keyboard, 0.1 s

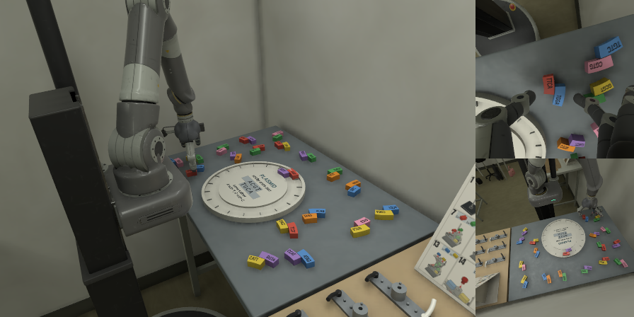R -241 661 1270, 0 100 3, -15 -3 99, 72, tips 0 -49 176, 30 125 157, 0 46 178, -30 125 157. Base. Camera 720, -4 47 88, 100 9 0

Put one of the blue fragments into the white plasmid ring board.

> f3 x1 thumb 0 2 0 middle 0 -3 0
